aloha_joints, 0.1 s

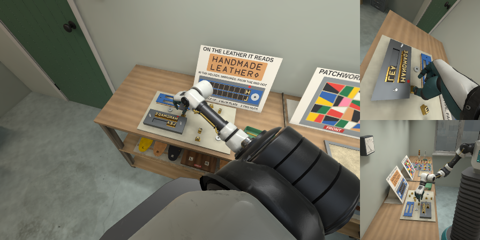R joints 2 31 98 35 -62 -7, 460 -380 81, 0 -1 -100, 98 18 0, 15, tips 15 26 125, 15 69 125, 6 43 74, -10 40 66, -21 39 59. Torso joints 447. Base. Head -38 55. Camera 47 -50 739, 45 -36 -82, -62 -78 0
[0.039, 0.548, 1.712, 0.617, -1.087, -0.120, 0.16, 0.015, 0.026, 0.125, 0.015, 0.069, 0.125, 0.006, 0.043, 0.074, -0.010, 0.040, 0.066, -0.021, 0.039, 0.059, 0.447, 0.000, 0.000, 0.000, -0.671, 0.956]

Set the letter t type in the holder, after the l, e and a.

[0.077, 0.617, 1.640, 0.823, -1.094, -0.342, 0.15, 0.015, 0.026, 0.125, 0.015, 0.068, 0.125, 0.006, 0.043, 0.073, -0.010, 0.041, 0.066, -0.022, 0.039, 0.059, 0.447, 0.000, 0.000, 0.000, -0.671, 0.956]
